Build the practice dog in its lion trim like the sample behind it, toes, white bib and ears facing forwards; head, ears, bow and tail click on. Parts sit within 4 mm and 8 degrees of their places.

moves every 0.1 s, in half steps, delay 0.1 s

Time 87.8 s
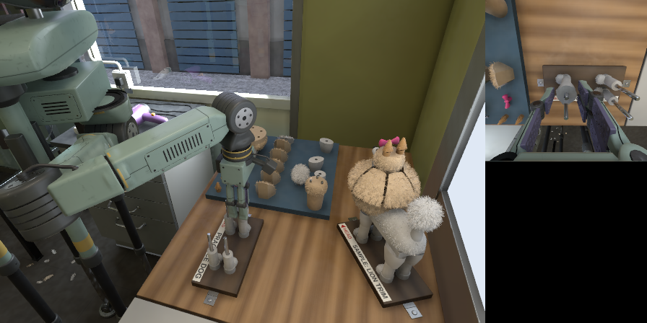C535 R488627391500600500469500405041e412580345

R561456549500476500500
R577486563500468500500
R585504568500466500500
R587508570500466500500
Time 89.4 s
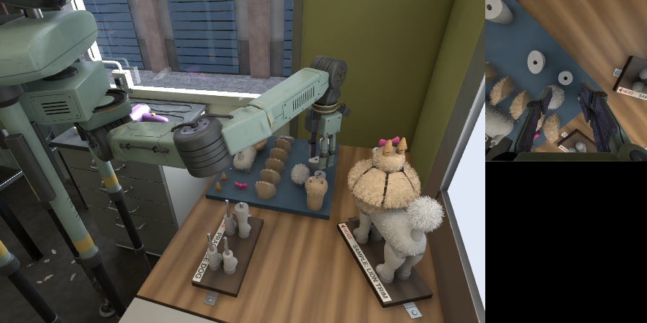C535 R544630435499600500544501410049e474581380

R502526500
hold
hold
hold
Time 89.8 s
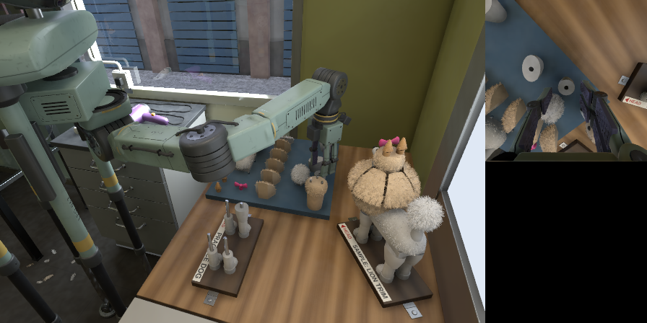C535 R545636436500600500545500411049e475584380

R500520500
R502540500e502526496
R502548500e501530494
R502540500e500520496
R500524500e498512496
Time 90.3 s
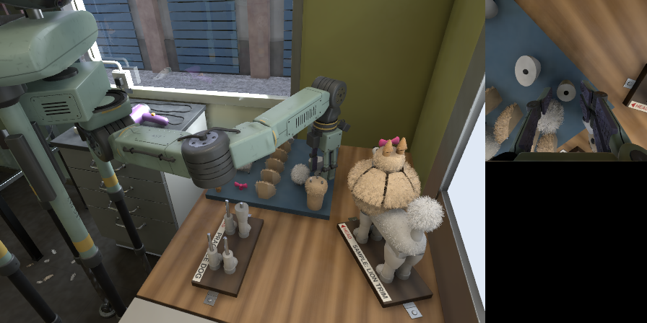C535 R546643436500600501545501411049e475588380

hold
hold
R500500500500500500479
hold
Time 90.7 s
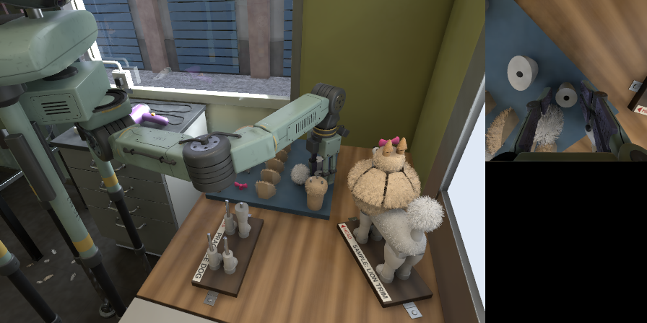C535 R546646436500600500545500411049e475589379

hold
hold
hold
hold
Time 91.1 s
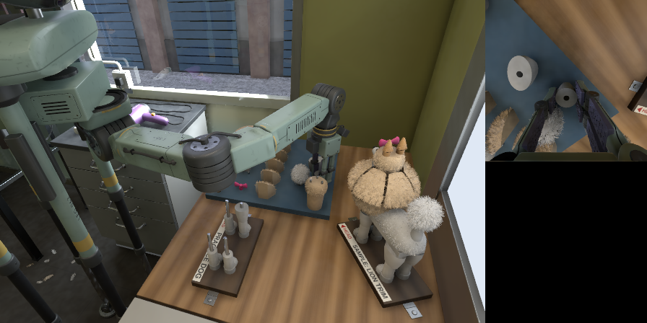C535 R546646436500600500545500411032e475589379

hold
hold
R500478500
R500454500
R498428498
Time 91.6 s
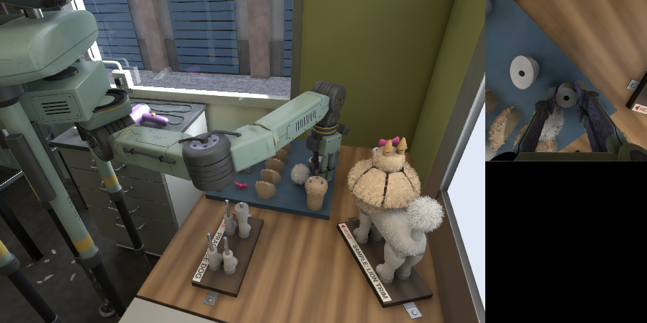C535 R546642436500600501545500411031e475588379

R491414493498504500500
R468416480500512500500
R444430463500518500500
R426454447500526500500
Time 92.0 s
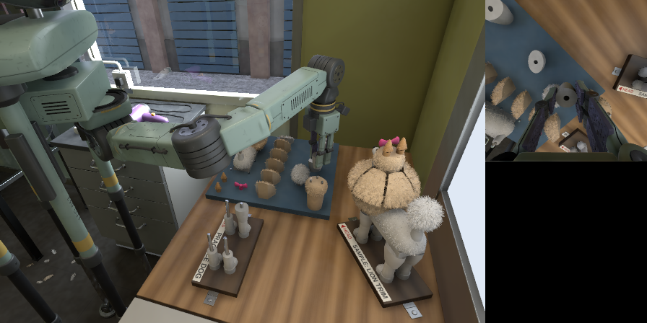C535 R541625433501600500540500408031e473580378

R416476444500530500500
R410486441500530502500
R408488439500530502500
R410488441500532502500e416496444
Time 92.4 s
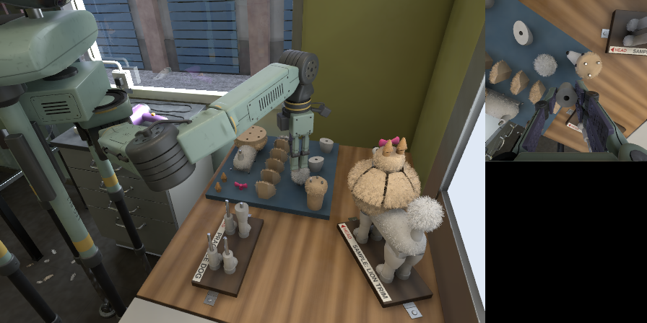C535 R523619421501600500520499402031e457575365

R408486439500532502500
R410486441502530502500
R408486441502532502500
R410488441500532502500
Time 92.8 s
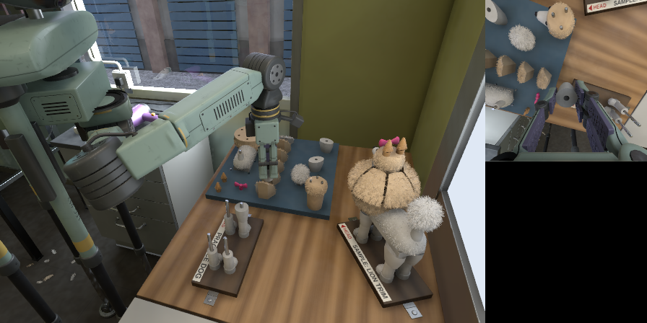C535 R503616409502600500497500400031e437573353

R410488439500532504500
R416488444500528502500
R425492451500526502500
R448508466500518502500
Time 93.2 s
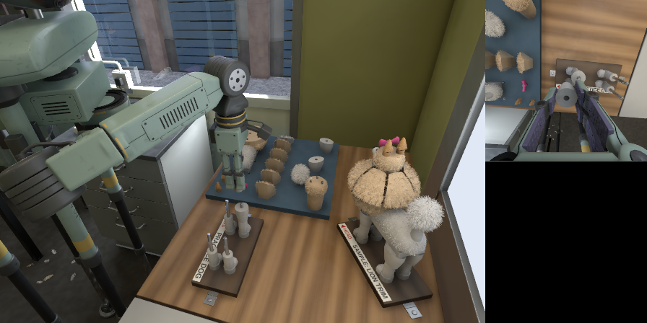C535 R485614397501600499475500403031e414573347

R472522481500510502500
R491518493
hold
hold
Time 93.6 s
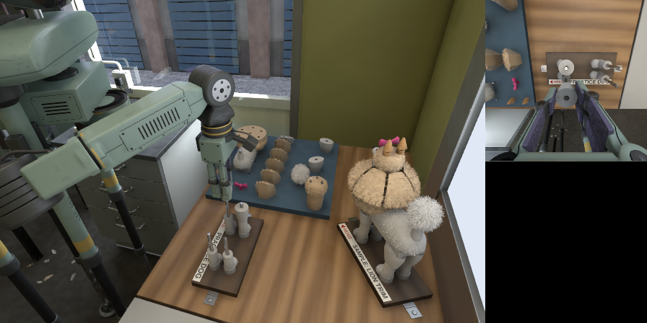C535 R479616393500600499469499405031e405575346

hold
R500506500502500502500
R500510500
R500510500
R500510500
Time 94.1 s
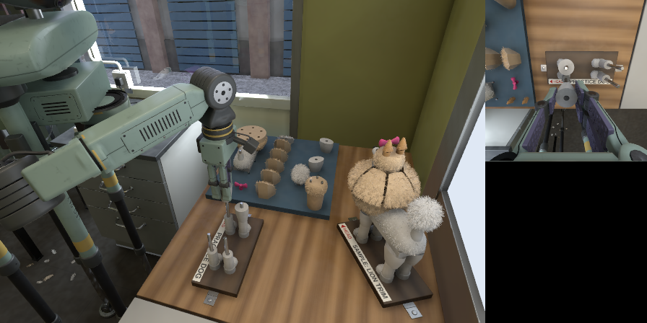C535 R479617393499600500469500405031e405576346

R500510500
R500508500
R500506500
R500502500
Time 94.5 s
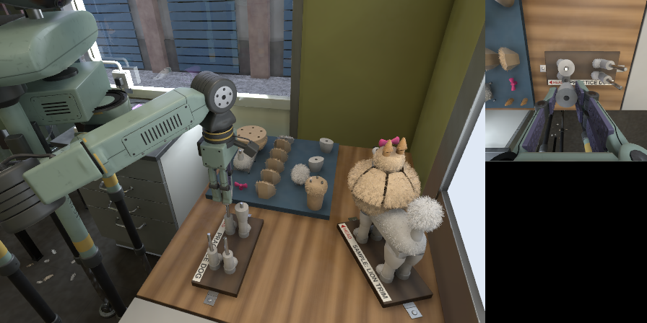C535 R479620393499600500469500405031e405576346

hold
hold
R500514500
R500530500
R500544500
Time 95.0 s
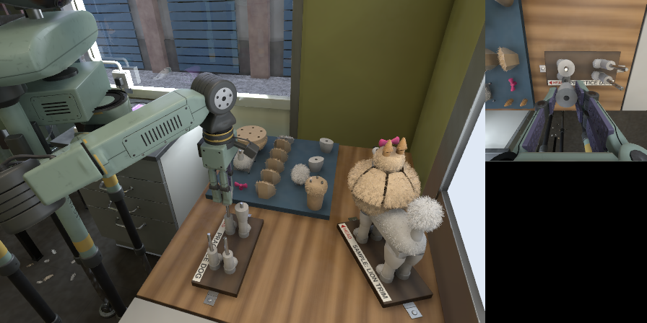C535 R479621393499600500469500405031e405577345

R498548500
R500540500
R500528500
R500514500
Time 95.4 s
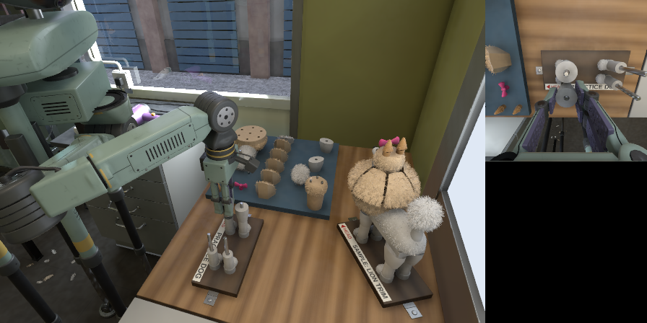C535 R479630393499600500469500405031e404581344

hold
hold
R500500500500500500510
hold
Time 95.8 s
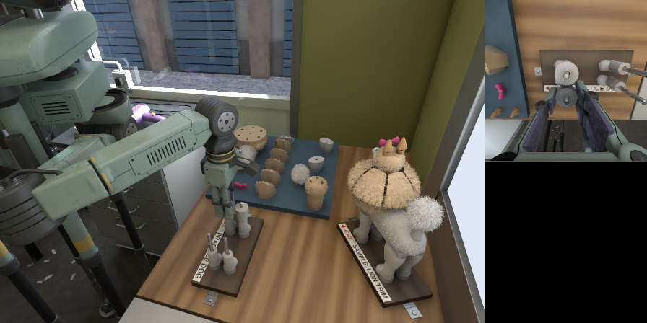C535 R479632393499600500469500405031e404582344

hold
hold
hold
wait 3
R500482500e498500498
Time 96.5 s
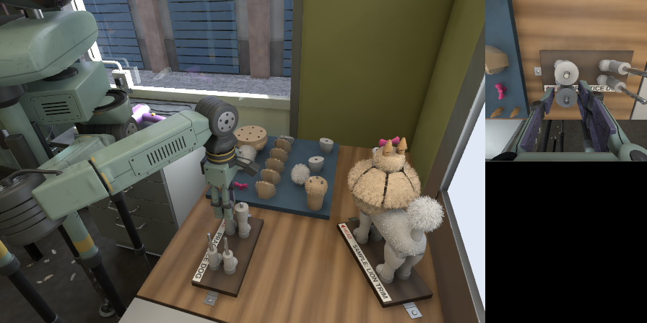C535 R479632393499600500469500405041e404582344

R502460502500502500500
R511444511500506500500
R526438523500512500527
R548456542500520500500
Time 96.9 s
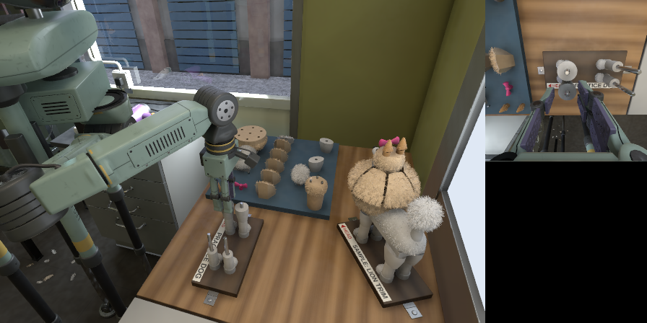C535 R480625394500600500467500406041e406579345

R564484560500528500500
R573504569500534500500
R571514567500534498500
R573516567500534498500
